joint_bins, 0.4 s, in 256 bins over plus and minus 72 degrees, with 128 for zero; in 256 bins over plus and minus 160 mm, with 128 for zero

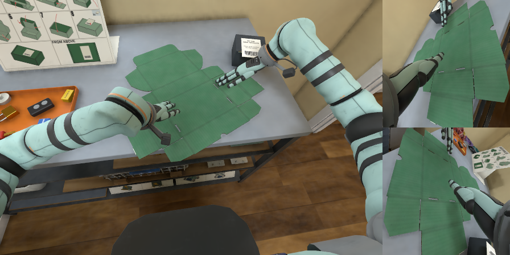R joints 51 52 -24 86 116 -100 -16, 551 -254 865, -2 -9 -100, 26 96 -9, 22, tips 47 87 62, 22 118 85, 3 127 88. L joints 59 36 -52 127 76 -117 97, 419 32 867, -8 4 -100, -90 42 9, 25, tips 47 -87 63, 23 -121 81, 3 -129 86. Torso joints 199. Base. Head -8 50. Camera 163 -12 1302, 49 -9 -87, -14 -99 2

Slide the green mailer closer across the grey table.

128 127 128 126 127 129 126 70 128 128 128 128 128 128 128 128 128 127 127 127 126 125 130 126 79 128 128 128 128 128 128 128 128 128 128 128 128 128 128 128
